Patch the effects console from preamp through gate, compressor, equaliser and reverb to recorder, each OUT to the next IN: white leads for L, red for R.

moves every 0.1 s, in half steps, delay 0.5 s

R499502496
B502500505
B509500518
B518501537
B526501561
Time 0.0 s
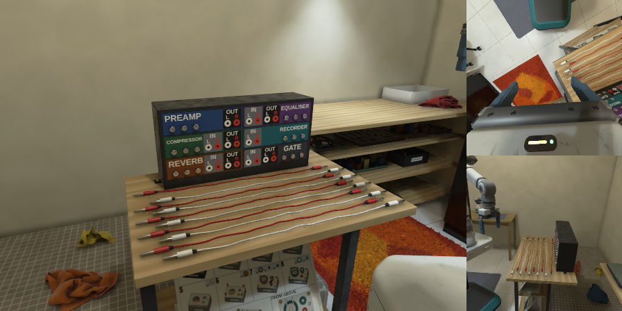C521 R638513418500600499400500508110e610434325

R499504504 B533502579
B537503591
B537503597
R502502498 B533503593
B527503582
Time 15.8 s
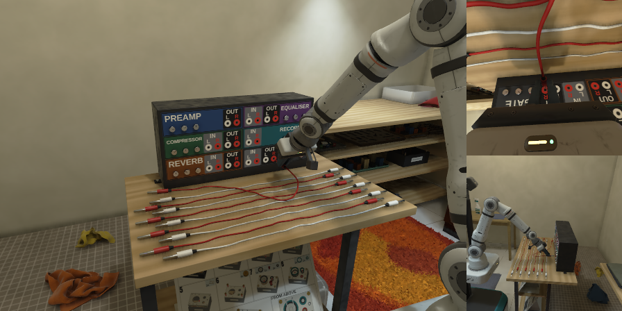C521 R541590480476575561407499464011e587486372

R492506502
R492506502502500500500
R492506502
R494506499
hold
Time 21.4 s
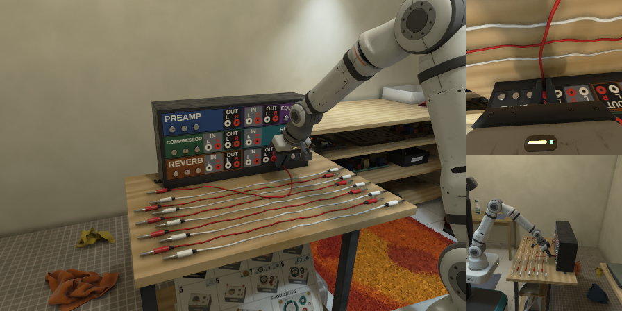C521 R540593483482585549406499466006e584489377

R491500524
R488500529
R500506500500500500500
hold
hold
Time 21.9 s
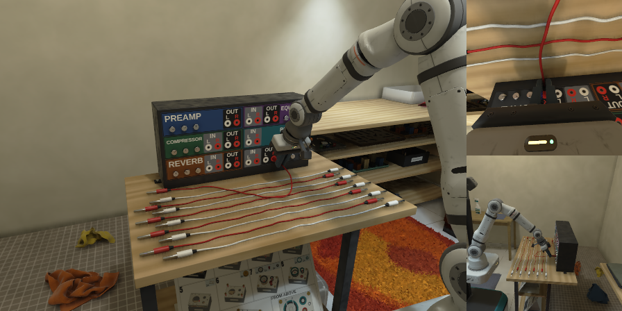C521 R540593483482586547406500466006e584489378

hold
hold
hold
hold
R500504498500500500514
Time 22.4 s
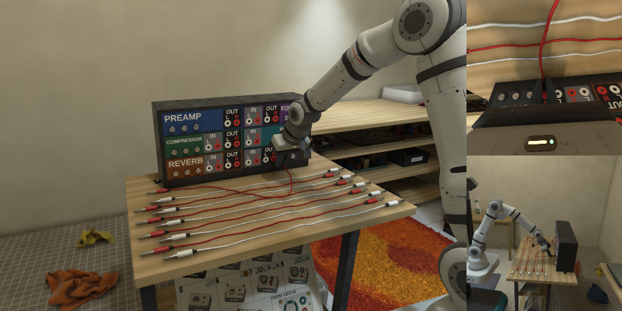C521 R540593483482586547406499466007e584489378

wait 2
R500502498
R501498496
R502492491
R507484486500502500500
R516472480500508500500
R529462475500516498500
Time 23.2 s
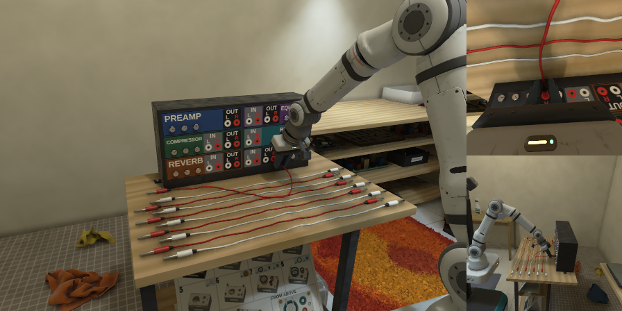C521 R540594483482586547406499466021e584489378

R548456475500532498500
R564460482500546498500
R576472494500556498500
R582486502502558498500
R584496508502558498500
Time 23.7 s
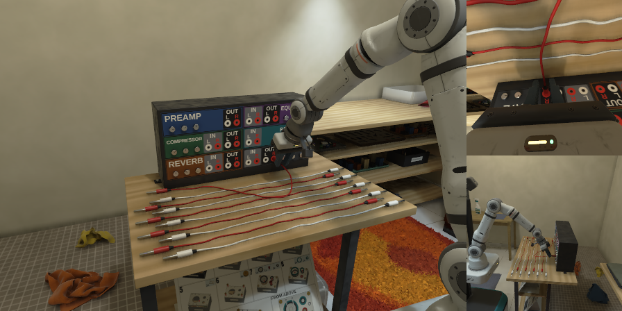C521 R542590481484586548405499469021e586487373

R582502511502558498500
R581510515500558498500
R582514519500558498500
R581522523500558498500
R575526525502560498500
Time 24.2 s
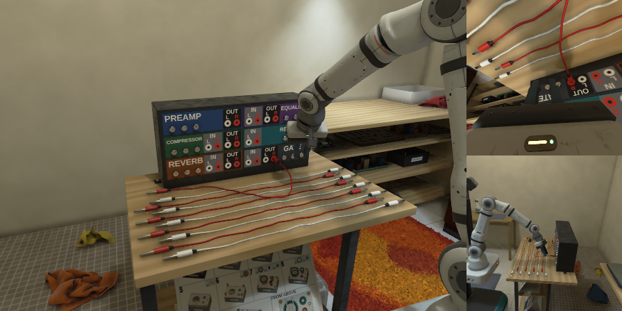C521 R560582479506586550401501511021e590485368

R565534527502558498500
R552536530502558498500
R535536527502556498500
R521534522502554498500
R509524514502542498500
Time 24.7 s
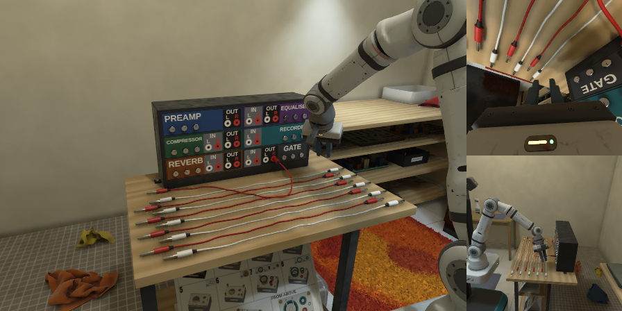C521 R580585484531586540419503558021e589489378

R504514507500528500500
R500506502500514500500
hold
R500502498
hold
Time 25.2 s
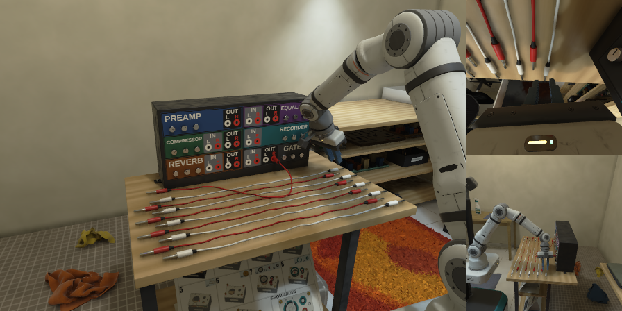C521 R590594491548585520456504590021e586498395

hold
hold
R497510497504500501500
R493518495509502502500
R493520495
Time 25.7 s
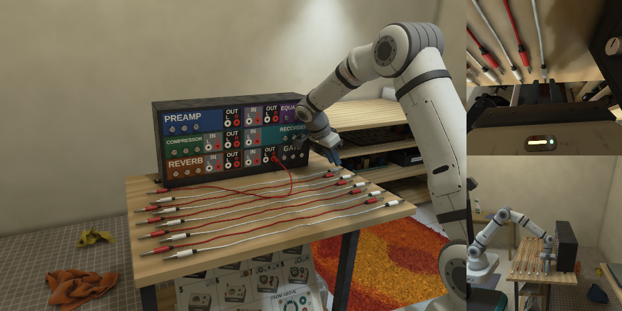C521 R590595492550585516465504593021e585500397

R498514498
R502514500
R502516498
R501516496
R500512498
R502506498
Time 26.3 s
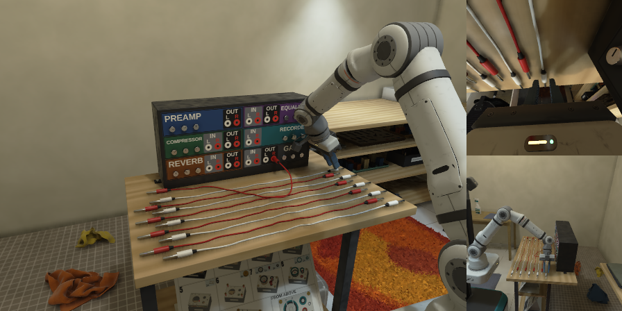C521 R589598492550585518465500594021e584500397

hold
R501500496500500500479
hold
R500502498
hold
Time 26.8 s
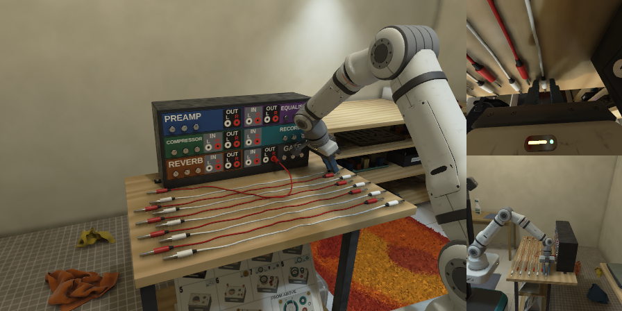C521 R589602492550585518465500594021e584501399

hold
hold
R501490496
R502474491502496500500
R504444479502484500500
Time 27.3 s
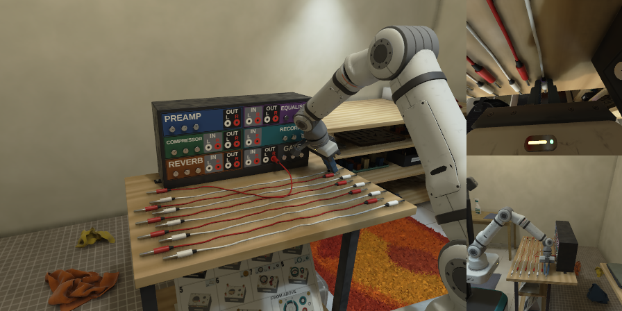C521 R589602492550585518465500594012e584501399

R504424464500468500500
R498408443500454500500
R486410425500446500500
R464420412500442500500
R443438410500442498500
R421458419500442498500
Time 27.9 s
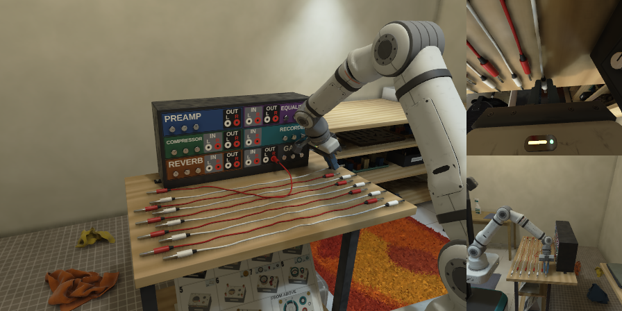C521 R589595489548585522458500591012e586495390

R401474432500442500500
R385496453498440500500
R378514475498440500500
R380534504498440500500
R388548522500440502500
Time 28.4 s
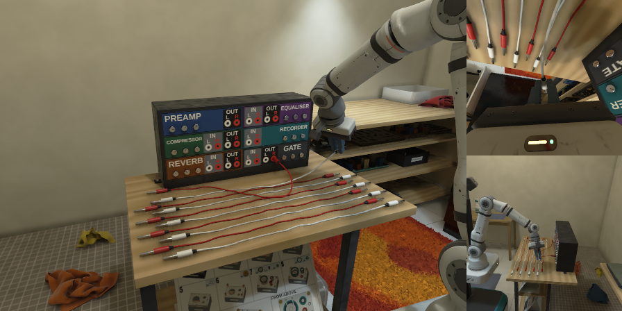C521 R581575470533584543421500561012e594482359

R402558540500440502500
R420560546500442500500
R440554546500446500500
R457544538502454502500
R473530526502470502500
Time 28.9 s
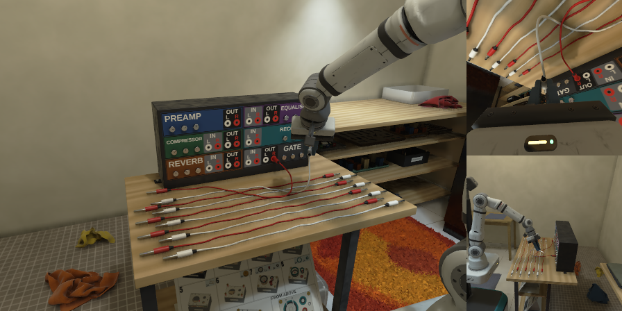C521 R553577464508585552401501513012e591482357

R485520516500486500500
R493510506
R496506501
hold
hold
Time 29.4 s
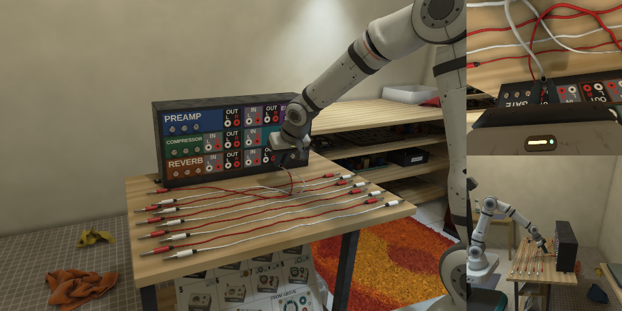C521 R536589474483585551405500468012e585486370

hold
hold
R498500502
R497500507
R496502509
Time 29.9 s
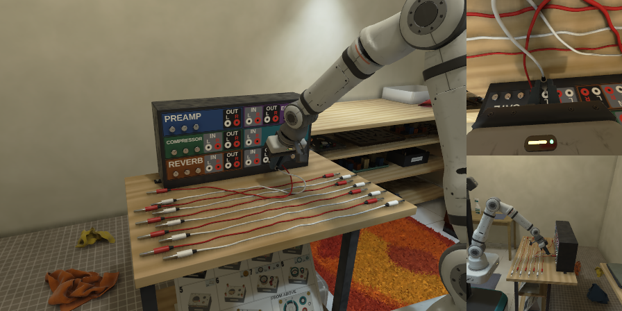C521 R535591476481585550406500465012e584487372

R495502507502498500500
R495500507
R497500507
R498500509
R496500509
R495500507
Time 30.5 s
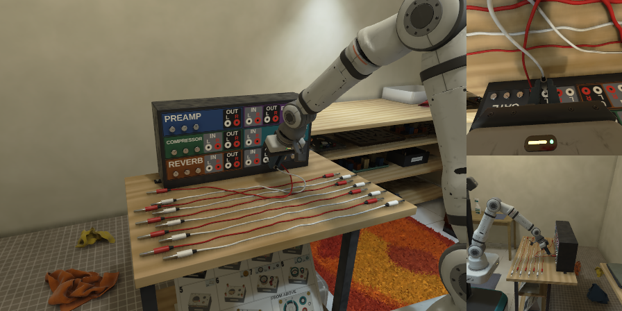C521 R534591478481585550407500464012e583488374

hold
R498500500
hold
R500500498
hold
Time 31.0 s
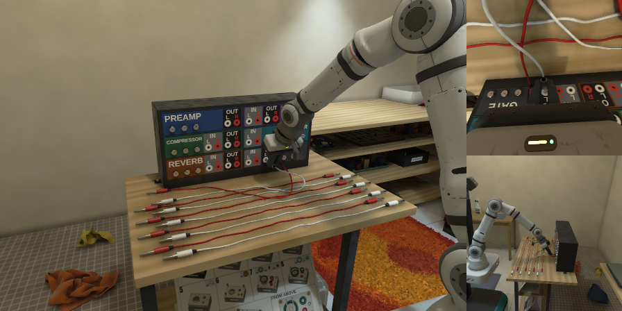C521 R533591481481585550407500464012e582489376

R500500498
R495500507
R492502518
R489500525500500502500
R488500527
R486502532
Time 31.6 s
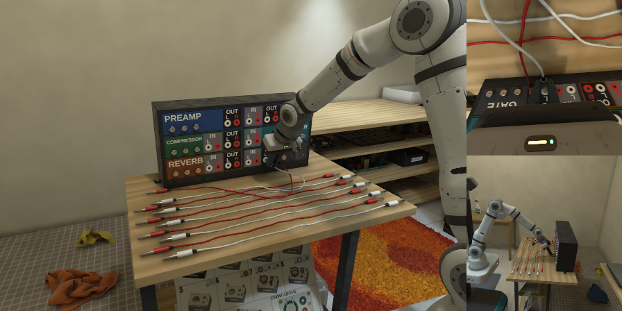C521 R533591481481585550407500464012e582489376

R485502534
R489502525
hold
hold
R495502507
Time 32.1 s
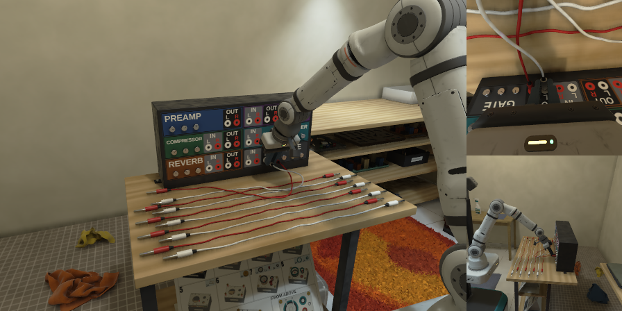C521 R532591485481585548407500464012e580491380

R500500498506500501510
R501500496
hold
hold
R501498496500500502500
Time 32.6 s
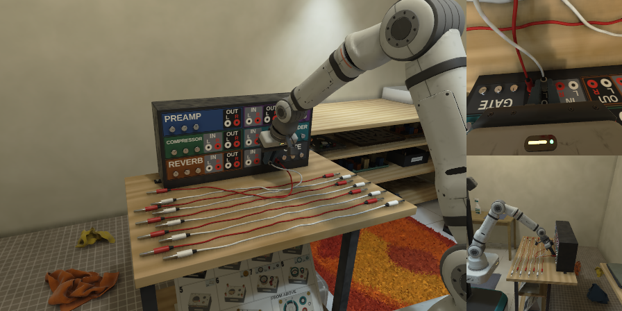C521 R531591487481586548407500464012e580491381

R501490487
R498478474500498500500
R483464449500492500500
R462456428500484500500
R429460411500468500500
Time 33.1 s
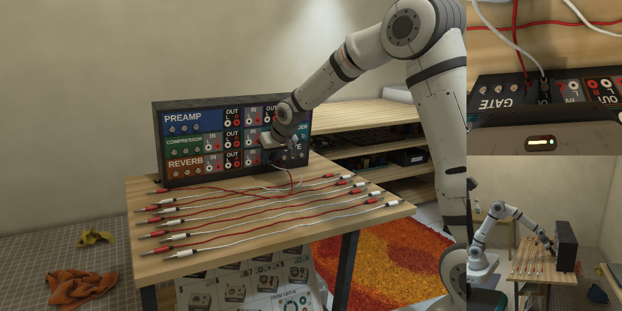C521 R531591486481585550407500464022e580491380

R404470406502454500500
R386486410500446500500
R379494416500442500500
R373502423500440498500
R371506426500440500500
